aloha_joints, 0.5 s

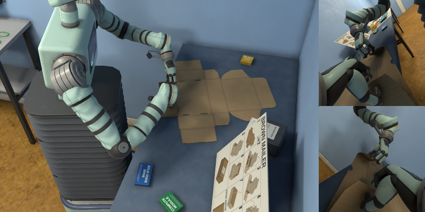R joints 32 28 -38 107 78 -75 -2, 413 -9 41, 4 16 -99, 26 95 16, 7, tips 13 13 90, 17 28 64, 5 37 62. L joints 23 39 -29 115 83 -73 -5, 407 103 41, 5 -15 -99, -36 92 -16, 7, tips 13 -13 90, 16 -28 64, 5 -37 62. Torso joints 258. Base. Camera 413 -1186 1173, -4 71 -70, 100 1 -4
[0.401, 0.686, -0.511, 2.002, 1.443, -1.274, -0.088, 0.09, 0.013, -0.013, 0.090, 0.016, -0.028, 0.064, 0.005, -0.037, 0.062, 0.563, 0.481, -0.656, 1.873, 1.356, -1.311, -0.041, 0.08, 0.013, 0.013, 0.090, 0.017, 0.028, 0.064, 0.005, 0.037, 0.062, 0.258, 0.000, 0.000, 0.000]

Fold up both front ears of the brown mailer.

[0.388, 0.629, -0.531, 1.960, 1.387, -1.255, -0.119, 0.09, 0.013, -0.013, 0.090, 0.016, -0.028, 0.064, 0.005, -0.037, 0.063, 0.554, 0.441, -0.682, 1.825, 1.307, -1.279, -0.071, 0.09, 0.013, 0.013, 0.090, 0.017, 0.028, 0.064, 0.005, 0.037, 0.062, 0.259, 0.000, 0.000, 0.000]
